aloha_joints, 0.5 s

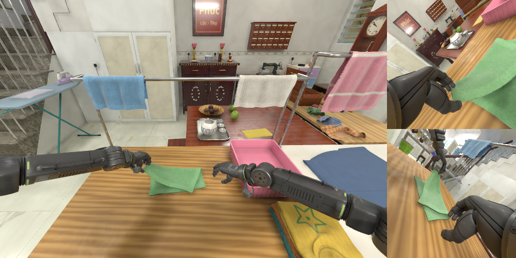R joints 61 52 -80 99 83 -21 -15, 561 -114 862, 23 30 -93, 57 73 38, 30, tips 13 18 104, 17 61 105, 3 60 105, -10 61 102, -23 62 92. L joints 99 51 -122 96 53 -27 54, 608 225 880, 13 -5 -99, -94 31 -14, 30, tips 13 -18 104, 18 -61 105, 4 -60 105, -10 -61 102, -23 -63 91. Torso joints 690. Base. Head 0 32. Camera 144 0 1382, 85 0 -53, 0 -100 0
[1.727, 0.890, -2.134, 1.680, 0.932, -0.478, 0.950, 0.37, 0.013, -0.018, 0.104, 0.018, -0.061, 0.105, 0.004, -0.060, 0.105, -0.010, -0.061, 0.102, -0.023, -0.063, 0.091, 1.060, 0.906, -1.391, 1.720, 1.454, -0.370, -0.263, 0.38, 0.013, 0.018, 0.104, 0.017, 0.061, 0.105, 0.003, 0.060, 0.105, -0.010, 0.061, 0.102, -0.023, 0.062, 0.092, 0.690, 0.000, 0.000, 0.000, 0.001, 0.557]

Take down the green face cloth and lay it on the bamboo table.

[1.655, 0.776, -2.115, 1.504, 0.964, -0.447, 0.959, 0.37, 0.013, -0.017, 0.104, 0.017, -0.061, 0.106, 0.003, -0.059, 0.105, -0.011, -0.062, 0.102, -0.023, -0.063, 0.091, 1.060, 0.906, -1.391, 1.721, 1.454, -0.369, -0.264, 0.37, 0.013, 0.017, 0.104, 0.017, 0.061, 0.105, 0.003, 0.060, 0.105, -0.010, 0.060, 0.102, -0.023, 0.062, 0.092, 0.690, 0.000, 0.000, 0.000, 0.001, 0.559]
